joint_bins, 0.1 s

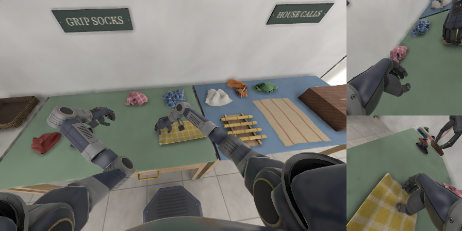R joints 15 43 -58 58 71 -68 -70, 498 5 816, 0 2 -100, -4 100 2, 44, tips 15 17 124, 21 77 125, 4 76 125, -13 77 121, -28 79 109. L joints -3 34 42 90 16 -97 -61, 532 307 944, 8 -4 -100, -88 47 -9, 21, tips 15 -29 124, 21 -65 125, 4 -65 125, -13 -65 122, -27 -67 109. Torso joints 638. Base. Camera 108 -8 1492, 61 -7 -79, -12 -99 0

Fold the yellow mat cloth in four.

128 128 128 128 128 128 128 118 128 128 128 128 128 128 128 128 128 128 128 128 128 128 128 128 128 128 128 128 128 128 56 128 128 128 128 128 128 128 128 128 128 128 128 128 128 128 128 128 128 128
